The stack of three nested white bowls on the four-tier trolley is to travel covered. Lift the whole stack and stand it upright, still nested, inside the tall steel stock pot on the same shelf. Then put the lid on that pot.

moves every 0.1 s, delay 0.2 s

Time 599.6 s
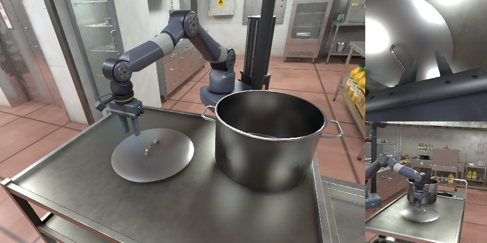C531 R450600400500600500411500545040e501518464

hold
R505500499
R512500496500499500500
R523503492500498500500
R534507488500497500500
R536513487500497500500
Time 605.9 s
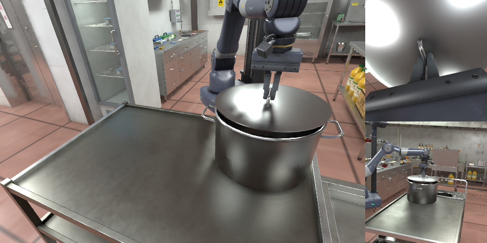C531 R560562379500600500408500540008e554499464

R499503501
R499503501
R500503501
R500503501
R500502502
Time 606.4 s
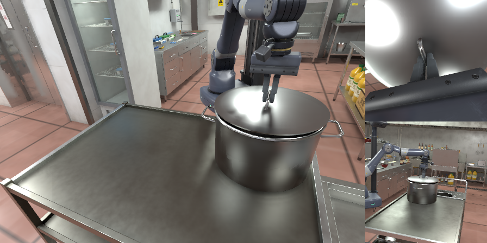C531 R559564379500600500408500540008e553499463

R500502502
R500502501
R500503501
R500503501
R500502501
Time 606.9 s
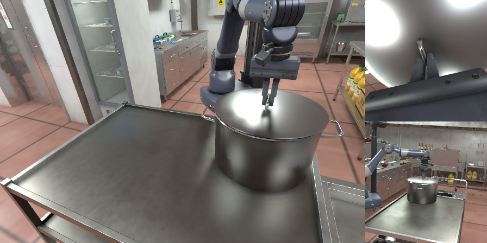C531 R559567379500600500408500540008e553499463

R500498501
hold
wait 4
R499499502500500500527
hold
hold
